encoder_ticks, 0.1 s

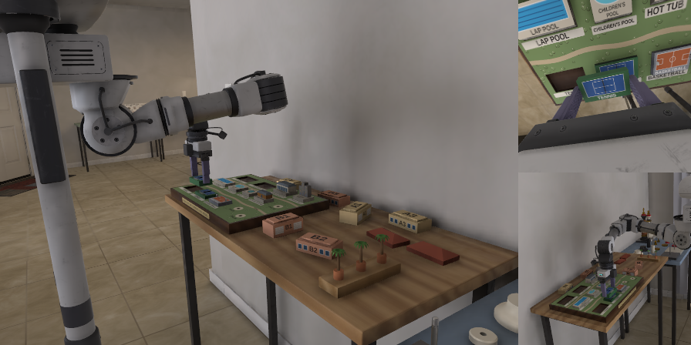R joints 15 99 -93 119 97 -84 102, 546 297 904, -1 0 -100, 1 -100 0, 83. Torso joints 631. Base. Camera 97 -851 1178, 49 84 -21, 86 -51 -5
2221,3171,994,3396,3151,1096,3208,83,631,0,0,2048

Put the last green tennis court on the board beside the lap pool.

2140,3160,985,3322,3139,1095,3220,74,632,0,0,2048
